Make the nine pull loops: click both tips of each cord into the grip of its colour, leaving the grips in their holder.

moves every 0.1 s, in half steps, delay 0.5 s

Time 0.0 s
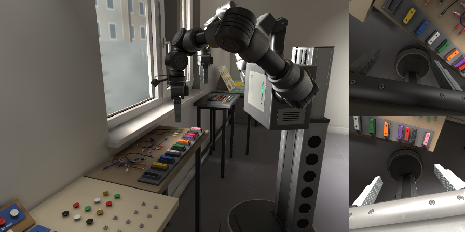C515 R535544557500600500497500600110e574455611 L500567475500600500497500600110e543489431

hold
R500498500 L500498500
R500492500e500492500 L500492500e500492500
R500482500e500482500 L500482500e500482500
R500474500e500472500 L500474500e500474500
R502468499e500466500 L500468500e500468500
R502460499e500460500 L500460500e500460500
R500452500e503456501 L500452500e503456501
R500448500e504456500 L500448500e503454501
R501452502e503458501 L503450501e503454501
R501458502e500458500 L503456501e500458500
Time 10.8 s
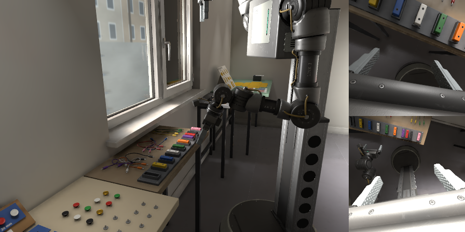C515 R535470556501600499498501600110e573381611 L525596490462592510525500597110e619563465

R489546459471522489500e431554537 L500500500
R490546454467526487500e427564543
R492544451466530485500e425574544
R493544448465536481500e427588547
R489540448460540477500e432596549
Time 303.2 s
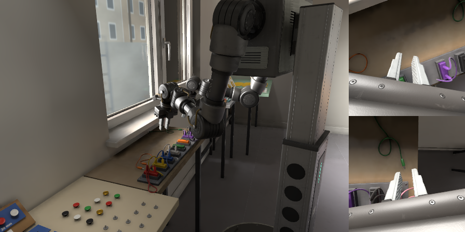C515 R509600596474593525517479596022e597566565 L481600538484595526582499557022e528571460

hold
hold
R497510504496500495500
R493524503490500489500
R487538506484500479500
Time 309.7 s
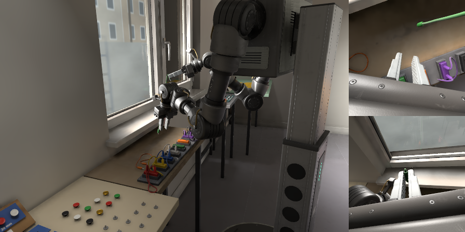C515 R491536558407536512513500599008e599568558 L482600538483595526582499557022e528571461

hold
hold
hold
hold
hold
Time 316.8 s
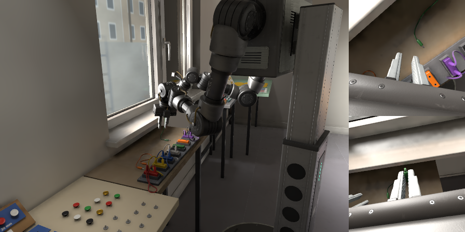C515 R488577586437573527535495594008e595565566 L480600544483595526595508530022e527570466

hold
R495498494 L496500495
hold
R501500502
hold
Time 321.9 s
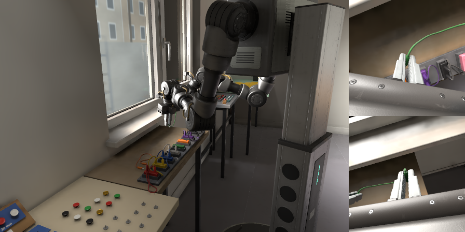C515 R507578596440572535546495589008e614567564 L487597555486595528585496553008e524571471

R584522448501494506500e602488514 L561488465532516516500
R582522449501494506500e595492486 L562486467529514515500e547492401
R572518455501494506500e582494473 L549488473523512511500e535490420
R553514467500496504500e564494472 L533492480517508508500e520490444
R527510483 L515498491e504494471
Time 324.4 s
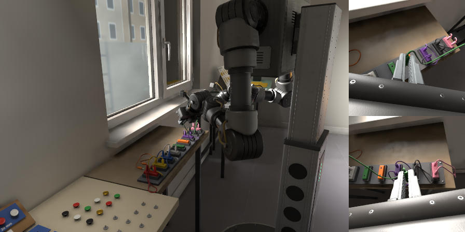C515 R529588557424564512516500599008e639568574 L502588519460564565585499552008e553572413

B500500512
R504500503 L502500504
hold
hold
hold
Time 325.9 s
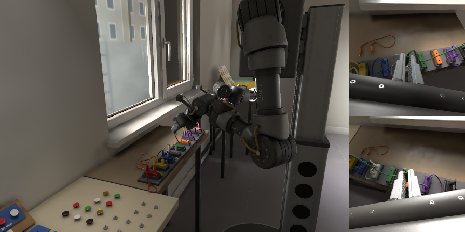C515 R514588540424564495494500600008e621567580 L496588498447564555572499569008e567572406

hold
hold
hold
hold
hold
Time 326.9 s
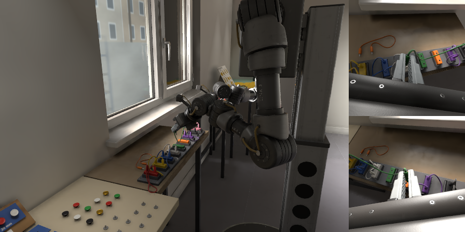C515 R514588540424564495494500600008e621567580 L496588498447564555572499569008e567572406

R469532466507512530500 L503520463516484521500
R465536463507514534500 L502524457520482524500
R464536461505516535500 L503524459520480524500
R463536462503516534500 L503520463516484521500
R465536463500516533500 L503516472512488516500
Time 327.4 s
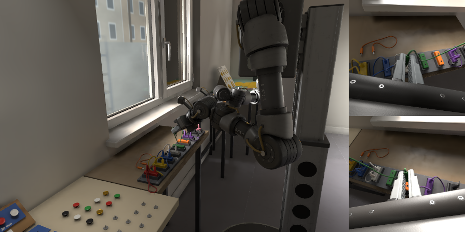C515 R511591537418557498497498600008e622570571 L496590495441558556569500573008e572571402

R467534462497516532500 L501508484509492509500
R470532468496514529500 L502502495
R478528477497510521500
R490526487499506512500
R497522495
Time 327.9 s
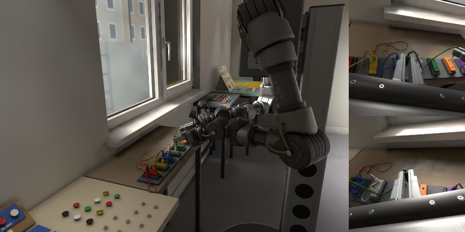C515 R501601527405529513512495599008e620574550 L497595485423536553557501582008e584566395

R499520498
R500516500
R500512500
R500508500
R500506500
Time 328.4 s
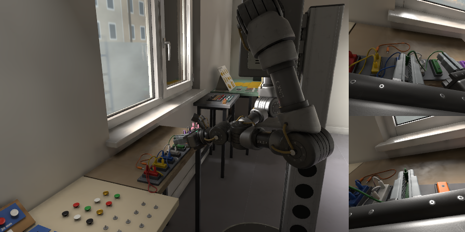C515 R496608522403514520521500598008e613574537 L497596484422534553556500583008e585565395

hold
hold
hold
L498500501
L496502502
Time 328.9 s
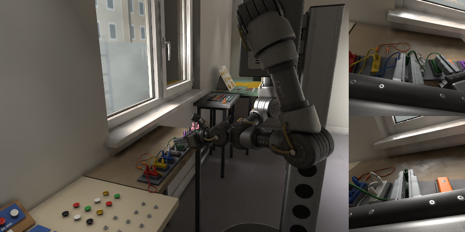C515 R496610522403513521521500598008e612574537 L497596484422534553556500583008e585565395

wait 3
R500512500
R500520500
R500526500
R500528500
R500524500
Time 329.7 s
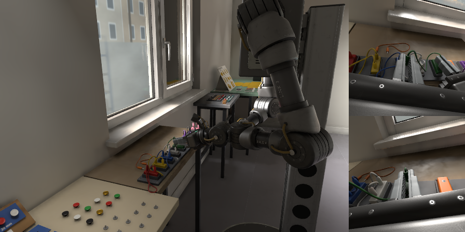C515 R496610522403513521521500598008e612574537 L497596484422534553556500583008e584566395

hold
hold
R500514500
R500504500498500492514
R500502500
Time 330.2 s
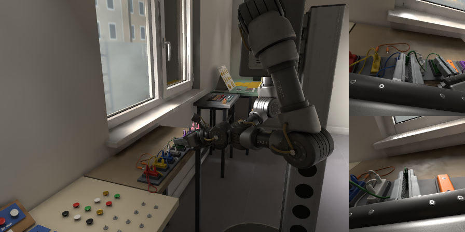C515 R496612522403510521521500598008e610574535 L497596484422534553556500583008e584565395

hold
hold
hold
hold
R502500499
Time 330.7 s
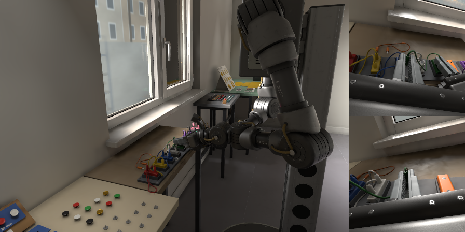C515 R496612522403513521521500598008e611574536 L497596484422534553556500583008e584566395

R510496498
R521490497500500496500e519500513
R527468496499500487500
R523448498495500480500
R512444507490500474500
R500452520484500470500 L501500502
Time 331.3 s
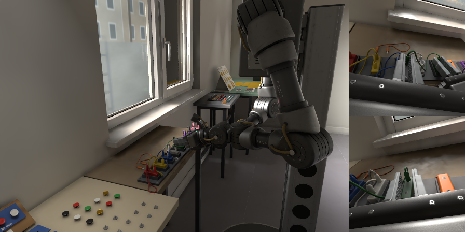C515 R497612522403514521521500598022e612574536 L497596484422534553556500583008e584566395

R491472533479502470500 L505504515501500502500
R488492541476502472500 L511508537503502505500
R490504544474504472500 L519514564505502511500
R491504546472506473500 L525520587506502513500
R492504544473508475500 L528522597509500514500
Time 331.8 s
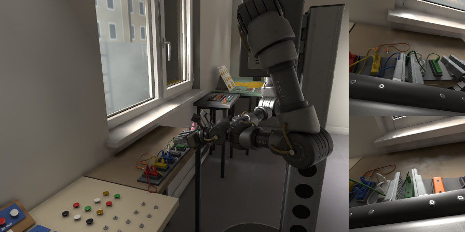C515 R502602522407531520521502598022e619574540 L497596484422534553556500583008e584566395

R493504541473508475500e472500540 L524524595510498513500
R491502537471506476500e473500541 L515528588510498511500
R491502537471508476500 L504532580509500509500
R494502538475512474500 L498528552505500506500
R494500538477516475500 L498524523
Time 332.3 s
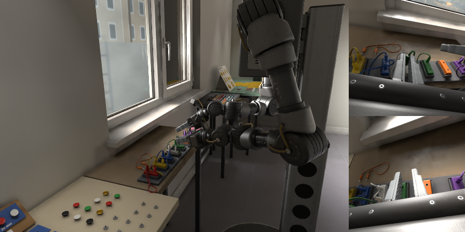C515 R499600533419557512527519594022e614575547 L501599500420525555557501582008e587569411

R494502538480520476500 L497520504
R495502537482522475500 L499518498
R494500538484524475500 L499516498
R494500538485524476500 L500512500500500500500
R495500527491516485500 L500508500
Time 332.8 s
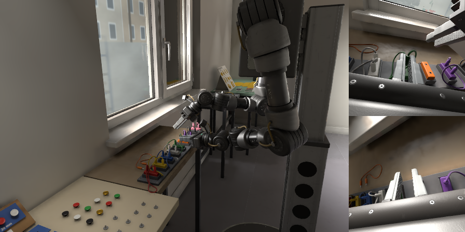C515 R497600544435576502542533585022e607575549 L504607519418514555556500583008e585571428

hold
hold
hold
hold
hold
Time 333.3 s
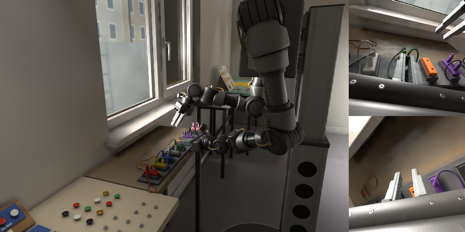C515 R495600554452588501565534568022e594574541 L503610519418514555556500583008e584571429

R498500501
R498502501
hold
hold
hold
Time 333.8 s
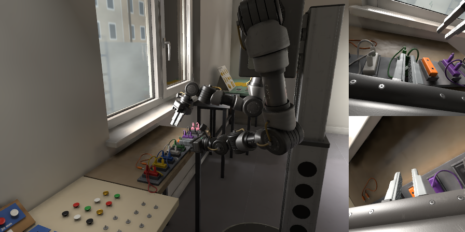C515 R495601554454589501566534567022e594574542 L503610519418514555556500583008e584571429

L500512500
L500520500
L500528500
L500532500
hold
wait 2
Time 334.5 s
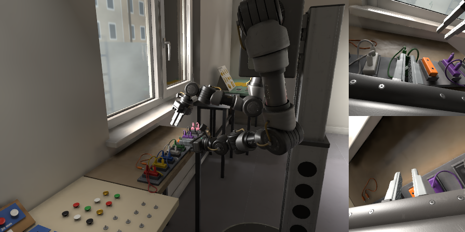C515 R495601554454589501566534567022e594574542 L503611519418513555556500583008e583571430

L500514500
L500506500495502494514
L500504500
R498498501 L498500501498500496500
hold
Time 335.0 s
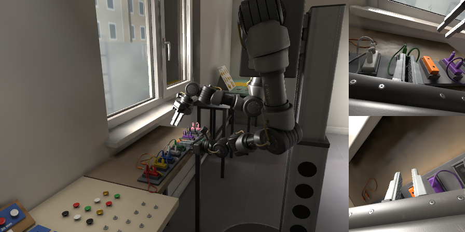C515 R495601554453589501566534567022e594574542 L503612519417510555555500583008e583571431

L502498499
R500500504498504496500 L510496493
R499502512498508492500 L518490487498500496500
R498502519498512486500 L522468485493500490500
R499502521495516480500 L517448485488500484500
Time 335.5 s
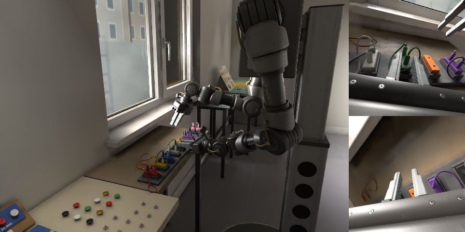C515 R495601554454589501566534567022e594574542 L503612519418514555556500583022e583571430

R498500519496514482500 L499444487482502475500
R499500516498512486500 L478454490478504473500
R498500510498506492500 L460474490478508471500e471508500
L449494486478510471500
L444504484479512470500
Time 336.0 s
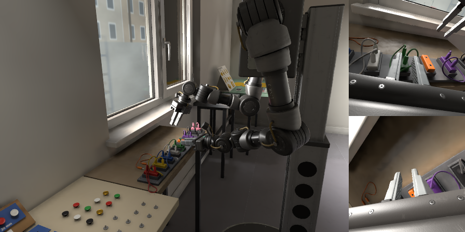C515 R495601558463593503574528561022e589573547 L507606516419522554556500583022e589570425

L448506482481510469500
L448504482482508466500
L447504485481508465500
L443502482481506465500
L443504478482500466500
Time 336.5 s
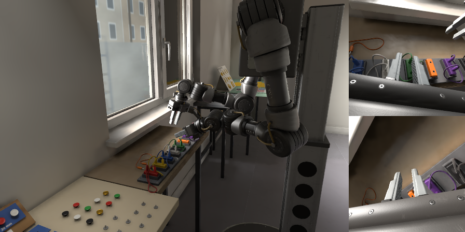C515 R494601560469595503579524556022e585571549 L497600513433553553562500578022e581572425

L442504476478494468500
L442502479476490472500
L439498478474488472500
L440500475475488474500
L453498480480492481500
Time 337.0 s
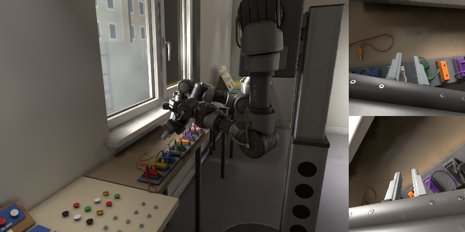C515 R494601560469595503579524556022e585571549 L482601508456578545565493576022e562574432

L469498486487494486500
L488498493494496492500
hold
L500500500
hold
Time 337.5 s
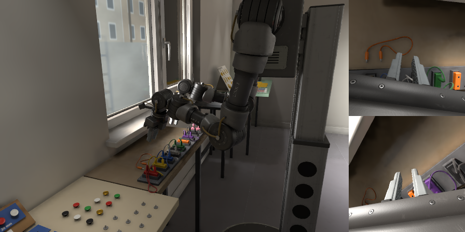C515 R494601560469595503579524556022e585571549 L467601502473594523556496583022e538571441

hold
hold
R502500499
L502500499
hold
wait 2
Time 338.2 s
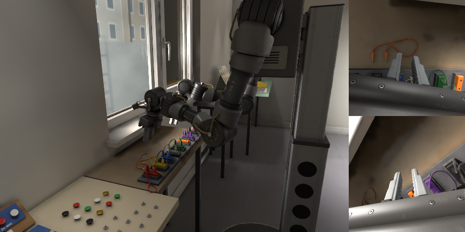C515 R494601560469595503579524556022e585571549 L465601501476595520555496584022e535570443

B500500505
B500500519
R499500498 B500500538
L498500496 B500500551
R497498495 L500500496500500500500 B500500554
L501500497 B500500547
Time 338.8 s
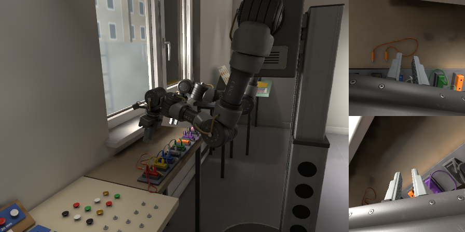C515 R494601560469595503579524557022e585572549 L465601501476595520555496584022e536570443

R501500502 B500500532
L500498504
R503500505 L501498506
L500500504
hold
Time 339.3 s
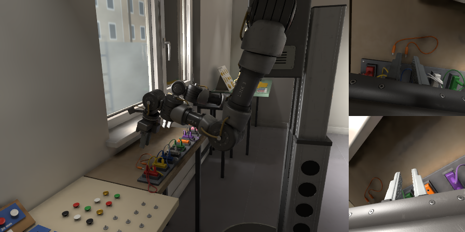C515 R483601541469595498569524568022e573571546 L463601479473595516541496591022e543570432

hold
L500502500
L496510502497502495500
R499500503 L494522505492504488500
L488540508487506477500
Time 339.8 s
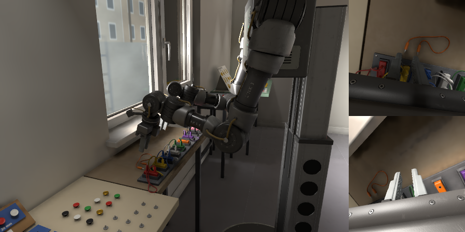C515 R481601538469595497566524571022e572572545 L464601475473595515537496593022e544570431

L483554510484508470500
R498500501 L481558511481510469500
L483556510481510469500
R500498500500502500500 L488548508485508474500
L493542503489506481500
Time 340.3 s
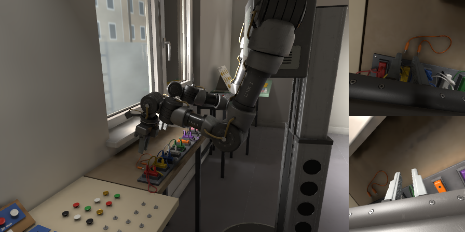C515 R481601538469595497566524571022e572571545 L463604475479597512539498592022e539568434

L498534501493502486500
R500500500 L500526500496500491500
L500516500497500495500
L500508500
hold
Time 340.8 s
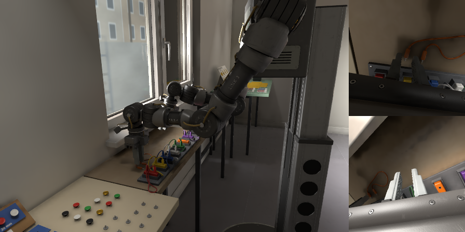C515 R480601538469595497567524570022e571571545 L458619478506600497546500589022e523558444

hold
L502502499500500500478
hold
hold
hold
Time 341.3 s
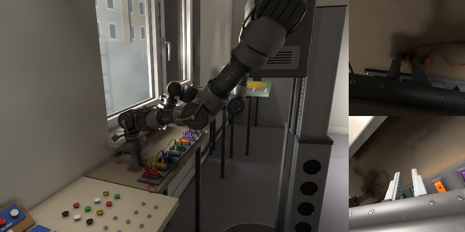C515 R480601538469595497567524570022e571571545 L458624478513599494546500589022e519555447

hold
L501502502
L501500502
L501488502503500505500
L502474504505500511500
L505462511508504518500
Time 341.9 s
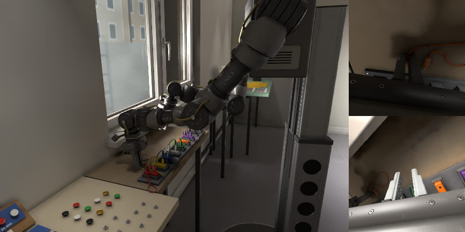C515 R480601538469595497567524570022e571571545 L458624478512599494546500589008e519555447

L508454523512506525500
L514454535514508529500
L517458545514510531500
L519460551514512531500
L519462551516512530500
L519460551517512532500
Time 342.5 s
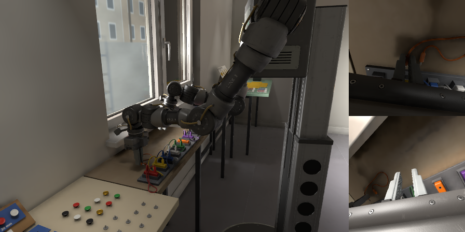C515 R480601538469595497567524570022e571571545 L459616480500600499548501588008e527561443

L518460549517510532500
L517464545517510527500
L516470539515508522500
L510478526509504515500
L506490513503502507500
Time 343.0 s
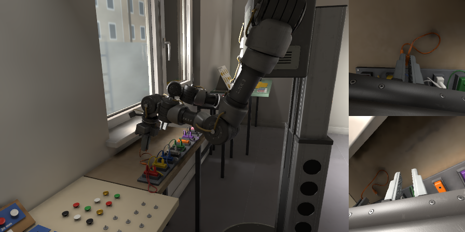C515 R480601538469595497567524570022e571571545 L464605493472595514556504583008e538567437

hold
hold
hold
B500500504
B500500516
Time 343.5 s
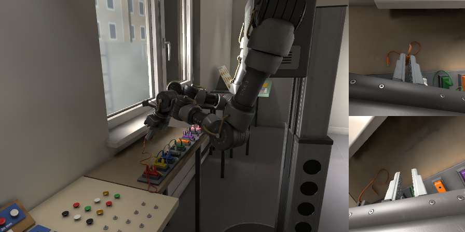C515 R480601538469595497567524570022e571571545 L467598502457587526560506580008e541569432

B500500533
R500500496 L498500496 B500500548
R499500494 L499500494503500501500 B500500559
B500500565
R500498500500498500500 B500500566
B500500563
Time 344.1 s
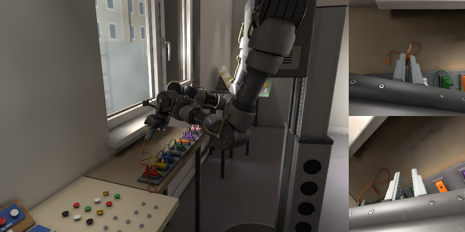C515 R479601535469595496565524572022e568571544 L467598498456587524558506582008e544569429

R500500500 B500500554
B500500542
B500500527
R500500504 L499500503
R501500506500502500500 L498500505
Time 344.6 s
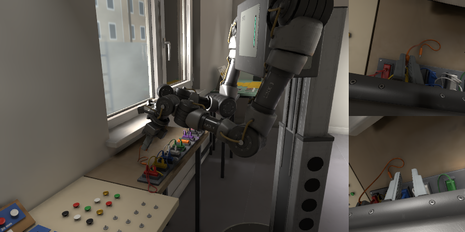C515 R469601504471595489546524586022e554571534 L466598466451586514537506593008e558570418

hold
hold
hold
hold
hold
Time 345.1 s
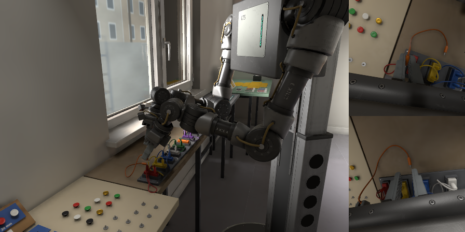C515 R467601490472595486536524590022e549571530 L468599451450586509527505596008e563570414

hold
R500502500
R497512499502500495500
R492524497505498487500
R486542493509498476500
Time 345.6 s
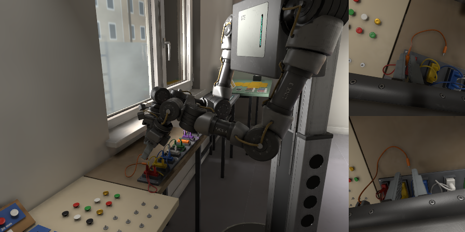C515 R467601490472595486537524590022e549571531 L468599452450586509527506596008e563570414

R482558491511498466500
R482562489512498464500
R482558491511498466500
R489548494506498475500
R495540498500498482500
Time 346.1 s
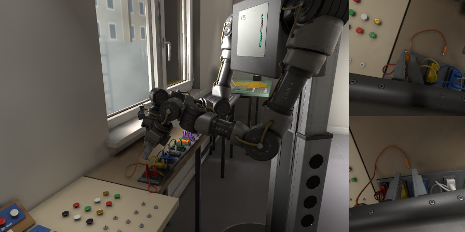C515 R466605490479597488538519591022e544570527 L468598452450586509527506596008e563570414

R499530498499500487500
R500522500498500492500
R500512500498500496500
hold
hold
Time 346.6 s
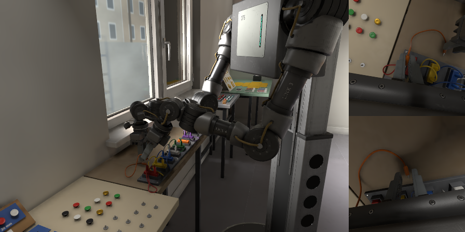C515 R462620488507600496539501592022e529562518 L468599452450586509527506596008e563570414

R502502499500500500478
hold
hold
hold
hold
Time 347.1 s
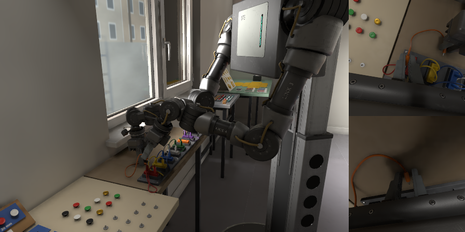C515 R462624488513599495539500592022e527560516 L468598452450586509527506596008e563570414

hold
R501500502500500500500
R501488502502500504500
R501474502502498510500
R500456500502494519500
R503444501500490524500
R506442499497484526500
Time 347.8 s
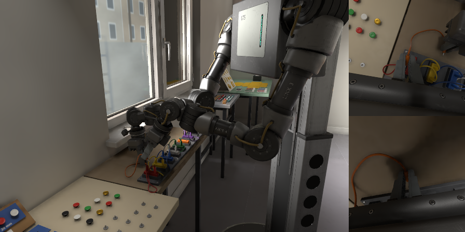C515 R462624488513599495539500592008e527560516 L468599452450586509527506596008e563570414

R508444498492478526500
R507446501492476526500
R507446501493476528500
R508446498495478527500
R511446499495478527500
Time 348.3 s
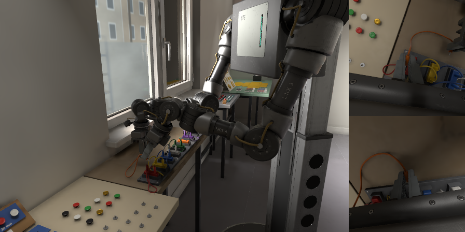C515 R462612488496600495531506595008e535566522 L468598452450586509527506596008e563570414

R520456500496478529500
R532466498494478529500 L502498499
R547478496494476529500 L515494495502500504500
R555484494495476531500 L536488488504500509500
R558488493495476531500 L561482478508502516500
